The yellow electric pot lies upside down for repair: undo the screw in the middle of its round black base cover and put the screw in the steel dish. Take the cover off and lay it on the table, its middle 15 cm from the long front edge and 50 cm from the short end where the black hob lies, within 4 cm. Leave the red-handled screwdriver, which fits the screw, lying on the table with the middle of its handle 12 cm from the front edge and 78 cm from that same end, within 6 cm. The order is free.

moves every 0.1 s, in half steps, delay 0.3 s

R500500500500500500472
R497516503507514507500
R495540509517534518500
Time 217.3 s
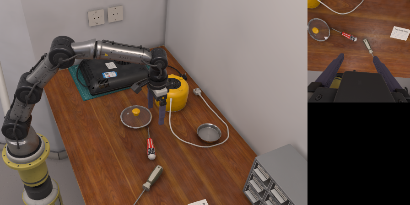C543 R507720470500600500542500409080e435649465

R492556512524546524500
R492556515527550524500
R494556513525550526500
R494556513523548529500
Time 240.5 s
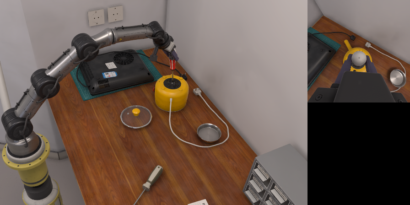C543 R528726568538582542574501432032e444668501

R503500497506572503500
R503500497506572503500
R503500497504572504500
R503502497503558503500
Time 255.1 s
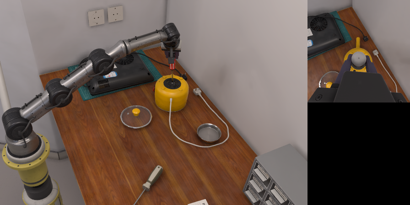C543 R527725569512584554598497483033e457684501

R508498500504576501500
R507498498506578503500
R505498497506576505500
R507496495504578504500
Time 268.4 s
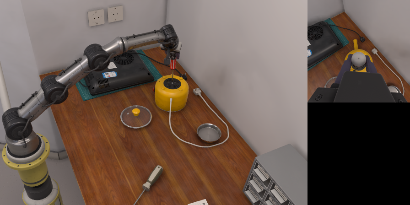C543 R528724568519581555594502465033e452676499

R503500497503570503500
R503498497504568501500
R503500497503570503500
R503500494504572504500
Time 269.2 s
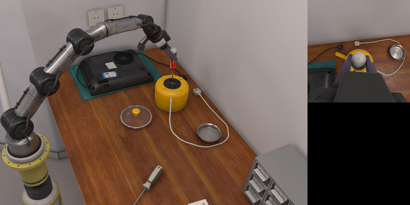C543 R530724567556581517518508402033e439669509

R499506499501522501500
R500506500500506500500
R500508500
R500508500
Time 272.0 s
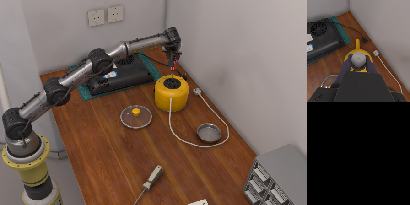C543 R528726568510581558598501481033e457683499

R504498498503568503500
R504498496503570503500
R503498497503570503500
R503498497503568503500
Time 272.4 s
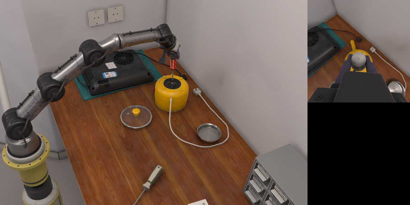C543 R529724569526580553588503452033e449672499

R503498497503568503500
R503498497504572504500
R501500496504574504500
R501500493504568501500
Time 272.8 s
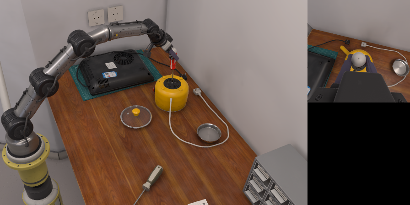C543 R529724568548580535553505415033e441666503

R503498494503562500500
R501500496503558503500
R500504497503542503500
R500506497
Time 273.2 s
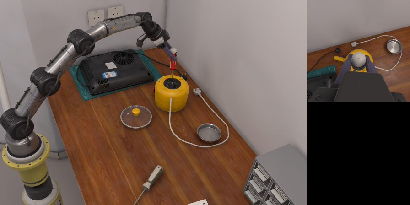C543 R530724567558581509503509400033e439672512

R500506500500504500500
R499506501
R499508501
R501506501
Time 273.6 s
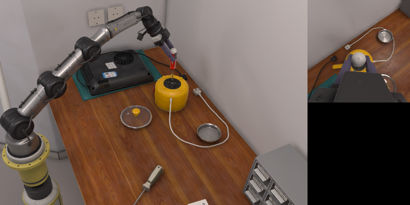C543 R530725566557582493473510404033e443684520

hold
hold
R500504500500496500500
R500504503499474499500
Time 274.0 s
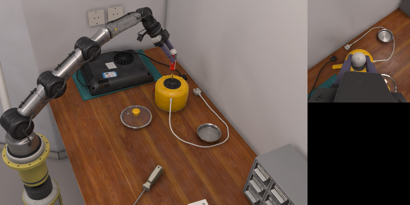C543 R530726566557582492473510404033e442684520

R502506504497452497500
R499506504497438497500
R499506504497432497500
R497506503496430499500
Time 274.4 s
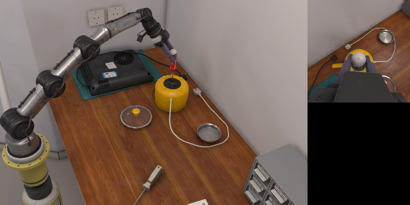C543 R530726567558581496481510402033e441680518

R497506503496434499500
R497506503496436499500
R496506504496436499500
R496506504496436499500
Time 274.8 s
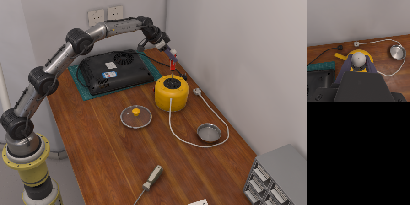C543 R530726567555580524530508405033e439667507

R496508504493434499500
R496508502493430499500
R496508502494432497500
R497506500496438499500
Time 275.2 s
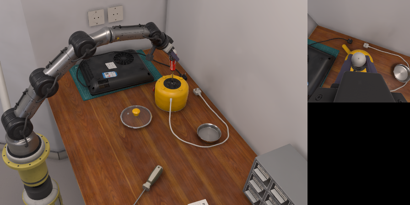C543 R529726568540580546571505429033e443667500

R497506500496454499500
R497504500497478497500
R499498499499494499500
R499490499
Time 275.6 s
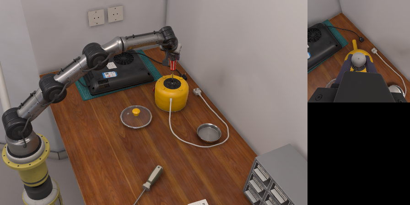C543 R529726569518581556594503466033e455679499

R500486500499512501500
R503488503499534501500
R504494501501550501500
R503496500503556500500
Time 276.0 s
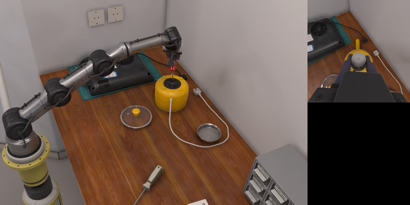C543 R528725568510581558598502481033e458684499

R504498498501564501500
R504498498503570503500
R503498497504570501500
R503498497503568503500
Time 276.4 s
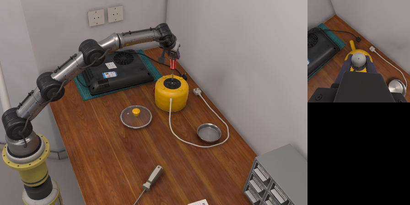C543 R529724569527581552587503450033e449672499

R503498497503570503500
R503498494503572503500
R503500494504572501500
R503500494504566501500
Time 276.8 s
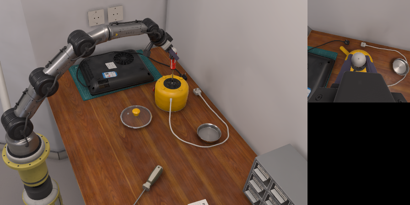C543 R530724568549581534551506414033e441667504

R501500496503556503500
R501500496503550503500
R500502497501540501500
R499506499500522500500
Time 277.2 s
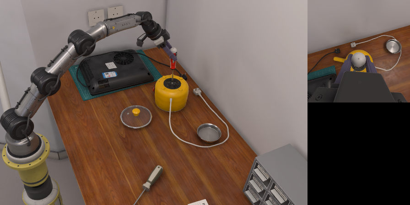C543 R530724567559581507501508400033e440673513

R500508500
R500506500
R500506500
R500506500
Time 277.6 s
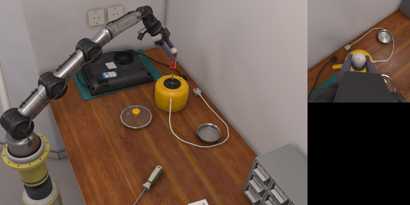C543 R530724566557582491473509404033e443687521

R500506500
hold
hold
R503504503499474499500
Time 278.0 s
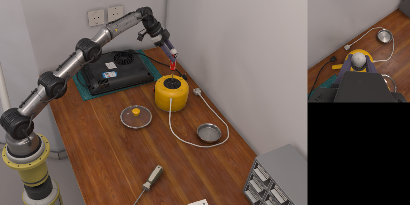C543 R530726567557581492473509404033e443686521

R502506504497448497500
R499506504497436497500
R496506504497432497500
R496506504496430499500
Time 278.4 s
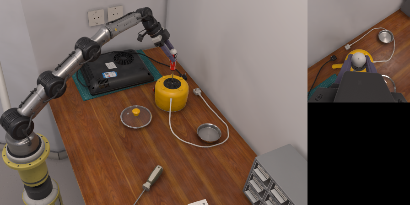C543 R530726567558581496480509402033e442682519

R497506503496432499500
R497506503496434499500
R497506503494434500500
R496506504493434499500
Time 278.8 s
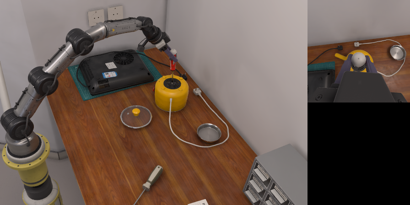C543 R530726568555580524530507405033e439667507

R495506503494430497500
R494506500494428497500
R497506500493432499500
R497506500494438497500
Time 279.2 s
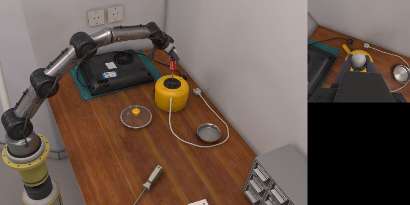C543 R529726568539580546572505431033e444668500

R497504500496460499500
R497502500499484499500
R497494500499496499500
R500486500497502500500
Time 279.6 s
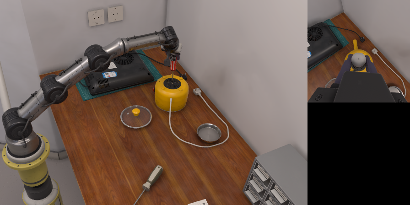C543 R529726569513581558597503474033e456681499

R501484501499522501500
R503492503501544501500
R504496501503556500500
R503498500503564500500
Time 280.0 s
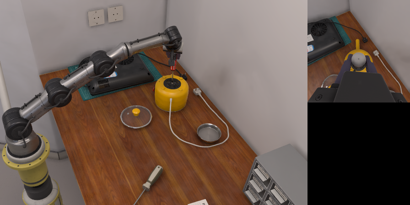C543 R528725568510581557598502480033e458686500

R503496497503570503500
R503496497503572503500
R504500496503570503500
R503498497503568503500
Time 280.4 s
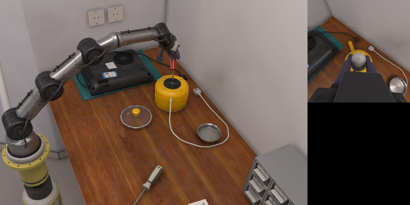C543 R529724569531581551583503444033e447671500

R503498497503570503500
R503498494503572503500
R503500494504568501500
R503500494503560500500
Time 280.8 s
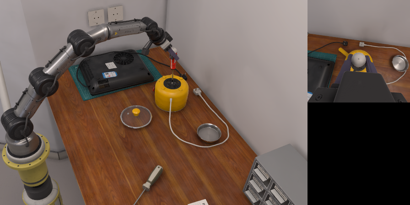C543 R530724568551581530543506410033e440667505

R501500496501554501500
R500502497501548501500
R500506497501528501500
R499508499
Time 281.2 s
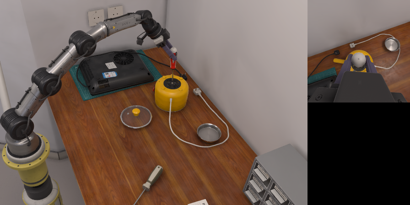C543 R530724567559581504495509400033e440675515

R500506500
R501506501500500500500
R500506500
R500506500
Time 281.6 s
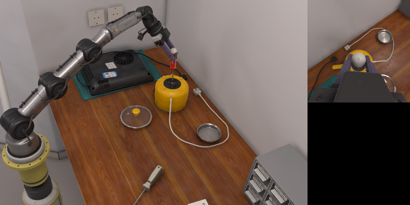C543 R530725566557581492473509404033e443686521

hold
hold
R503504503499476499500
R502504504497454497500
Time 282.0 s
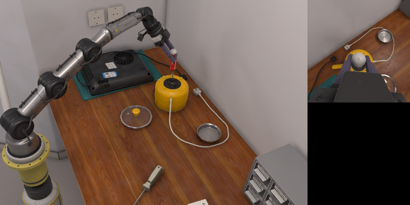C543 R530726566557582492473509404033e443686521

R497506503498442496500
R496506504497434497500
R496506504496430499500
R497506503496432499500
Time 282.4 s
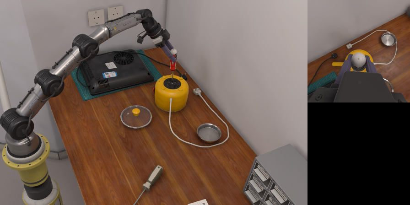C543 R530726567559581501490509401033e441677516

R497506503494434500500
R497506503494434500500
R495506503493434499500
R495506503493430499500
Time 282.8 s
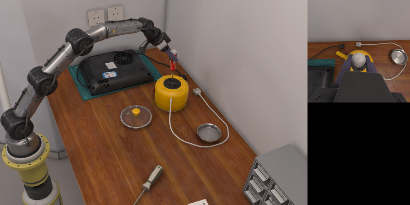C543 R530726568553579529540507408033e439666505

R496506502493428499500
R497506500494430497500
R496506502494436497500
R497504500496456499500
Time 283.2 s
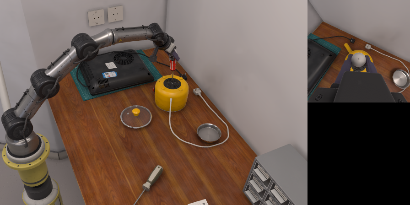C543 R529726569534580550579504439033e446669500

R497502500497480497500
R499496499
R499488499
R501484499500518500500
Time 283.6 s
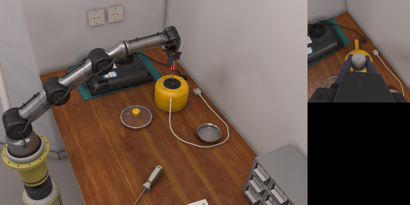C543 R529726569511581558598502479033e457684499

R503490503501542501500
R504494501501554501500
R504498498503562503500
R504498498503570503500
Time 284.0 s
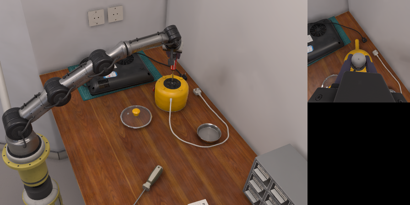C543 R529724568513581557597502476033e456682499

R504498498501570501500
R503496497501570501500
R501498496503568503500
R503498497504570501500
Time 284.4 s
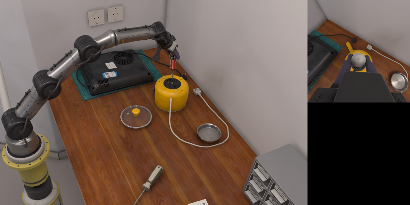C543 R530724568536580547576504435033e445669500

R504500496504572501500
R503498494503570503500
R501500493503562503500
R501500496503552500500
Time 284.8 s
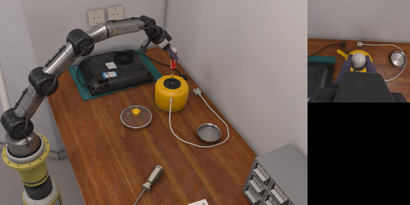C543 R530724568554580525534506406033e439668507

R501500499503548500500
R500504497501534501500
R499508499
R500506500500502500500
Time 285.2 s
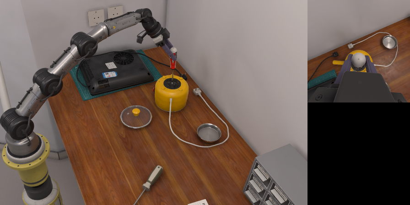C543 R530723567559581500488508401033e441678517

R500506500
R500506500
R500506500
hold
